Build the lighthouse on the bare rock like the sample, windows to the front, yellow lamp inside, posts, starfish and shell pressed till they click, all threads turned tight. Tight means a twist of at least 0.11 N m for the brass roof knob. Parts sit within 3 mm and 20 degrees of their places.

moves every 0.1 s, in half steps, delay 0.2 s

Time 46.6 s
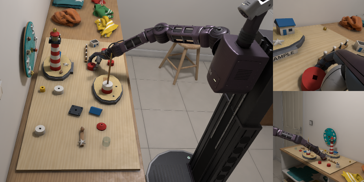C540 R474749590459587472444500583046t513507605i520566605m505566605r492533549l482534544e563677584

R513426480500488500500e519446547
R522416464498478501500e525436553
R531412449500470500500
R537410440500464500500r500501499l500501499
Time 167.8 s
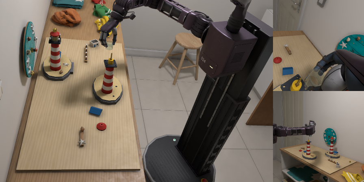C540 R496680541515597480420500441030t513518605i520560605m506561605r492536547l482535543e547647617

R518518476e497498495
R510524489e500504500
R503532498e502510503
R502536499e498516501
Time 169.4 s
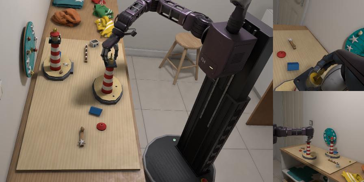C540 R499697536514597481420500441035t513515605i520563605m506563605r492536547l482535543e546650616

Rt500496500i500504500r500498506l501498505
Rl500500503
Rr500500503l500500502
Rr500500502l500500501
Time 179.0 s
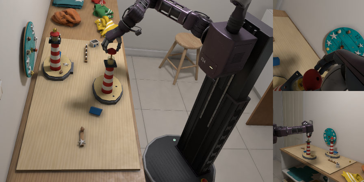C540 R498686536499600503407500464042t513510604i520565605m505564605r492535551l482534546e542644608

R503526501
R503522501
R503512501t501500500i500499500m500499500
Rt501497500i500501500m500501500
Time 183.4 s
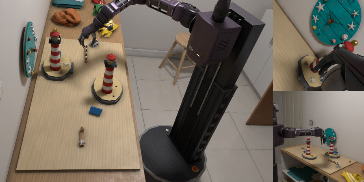C540 R464704579499600501408500462033t513517605i520562605m505562605r492534556l482533550e527650642

B500440499
B500441499
B500441499
B501443500
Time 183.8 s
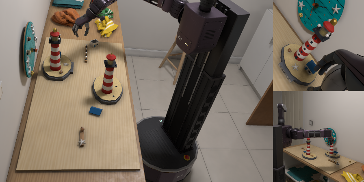C540 R452705602499600501407500462033t513517605i520562605m505562605r492534556l482533550e515650665

B501446500
B500451499
B500456499
B500462500
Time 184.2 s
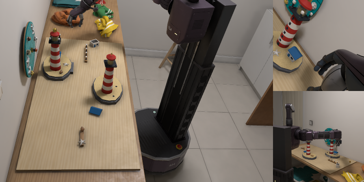C540 R441705624499600501407500462033t513517605i520562605m505562605r492534556l482533550e505650686

B500468500
B500473500
B500480499
B500488499
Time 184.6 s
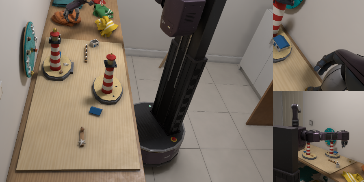C540 R434704638499600501407500462033t513517605i520562605m505562605r492534556l482533550e498650699

hold
hold
hold
hold
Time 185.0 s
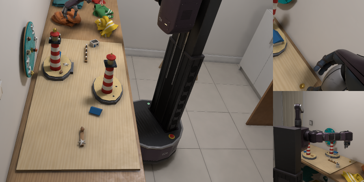C540 R432704643499600501407500463033t513517605i520562605m505562605r492534556l482533550e497650702

hold
R498508504
R491520504
R480540510500498500500
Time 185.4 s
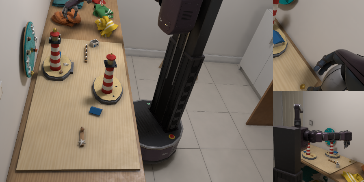C540 R432704642499600501407500463033t513517605i520562605m505562605r492534556l482533550e497651702

R470560517
R462578522
R456588524498498501500
R454592525
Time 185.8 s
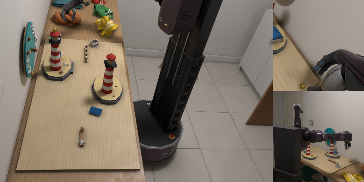C540 R429712644500600501408500462033t513517605i520562605m505562605r492534556l482533550e496653700

R454592528498498501500
R457584525
R462572522500498500500
R474550515
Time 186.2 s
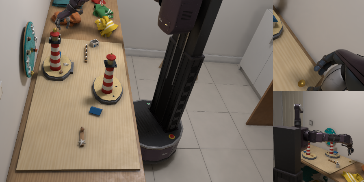C540 R419730649500600500408500461033t513517605i520562605m505562605r492534556l482533550e493662694

R485532510
R493514504
R498504501498500501500
hold
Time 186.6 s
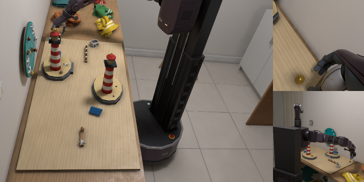C540 R413741653500600500409500460033t513517605i520562605m505562605r492534556l482533550e491671685

hold
hold
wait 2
R506496498
hold
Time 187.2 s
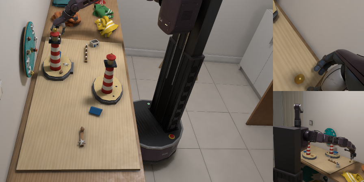C540 R413742653500600499409500460033t513517605i520562605m505562605r492534556l482533550e491671685

hold
hold
R505508492
R507518486
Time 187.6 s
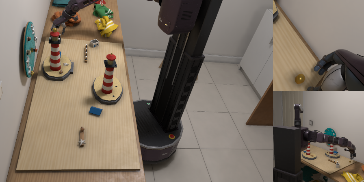C540 R413742653500600499409500460033t513517605i520562605m505562605r492534556l482533550e491671686

R510532479e497512481
R510540479t500501500i500499500m500499500
R509538485t500505499i500497499m500498499r500500499
R506528491t500503500i500497500m500497500r499500500
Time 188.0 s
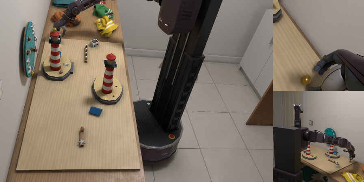C540 R414746650500600500409500459033t513517605i520562605m505562605r492534556l482533550e490672684

R503514498t500505500i500498500m500498500r500500499
Rt500500501r500500501
Rt500505499i500498500m500498500r500500499
Rt500504500i500495500m500496500r500500501
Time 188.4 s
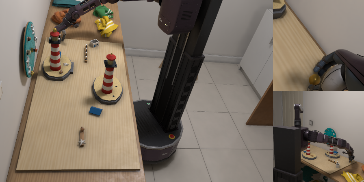C540 R415751649500600499409500460026t513521605i520559605m505560605r492534555l482533550e490676680

Rt500505500m500496500
Ri500495500m500496500
Rt500504500i500495500m500496500
Rt500499500i500499500m500496500
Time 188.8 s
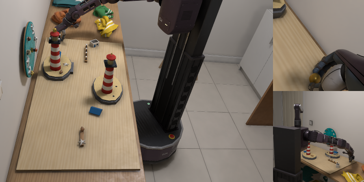C540 R415751649500600499409500460017t513525605i520555605m505555605r492534556l482533550e490676680

Rt500501500i500499500m501500500
Rt500507498i499497499m500499499r500500499
Rt501514496i499494498m500496498r500500497l501500498
Rt501517494i499492497m499493497
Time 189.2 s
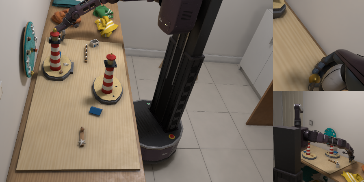C540 R415751649500600499409500460016t513525605i520553606m506554605r492534556l482533550e490676680

Rt502515495l501500498
Rr500500498l501500498
Rr500500498
Rr500500498l500500498
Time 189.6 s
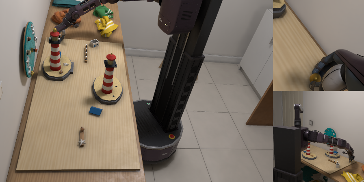C540 R415751649500600499409500460013t513527604i520553605m505554605r492533552l483533547e490676680

hold
R503494498r500500498l500500498
R503484498
R503470501r500500498l500501498
R503456501
R502452499
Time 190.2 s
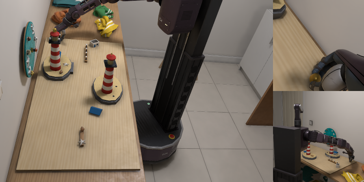C540 R415750649500600500409500460013t513527604i520553605m505554605r492533550l482533545e490674682

R503462498r500501499l500501499
R503476498
hold
hold
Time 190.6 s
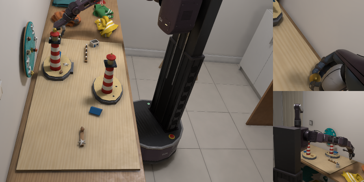C540 R414743649500600499409500460013t513527604i520553605m505554605r492533549l482534543e490670684

R503496498r499501499l500501500
hold
hold
hold
